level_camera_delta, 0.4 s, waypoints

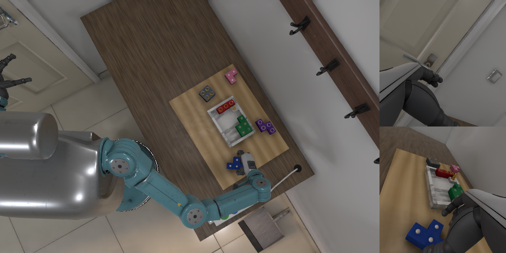R 206 1313 58, -24 97 2, 7 0 100, 45, tips 15 5 124, 15 88 126, 6 43 74. L -676 1116 419, 78 13 61, 61 7 -79, 96, tips 15 12 123, 21 -106 124, 4 -106 125. Camera 1371, -1 99 16, 100 1 0

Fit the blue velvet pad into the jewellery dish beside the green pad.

R499518499500500500495t500505500i500497500m500501500 L500500500500500500500
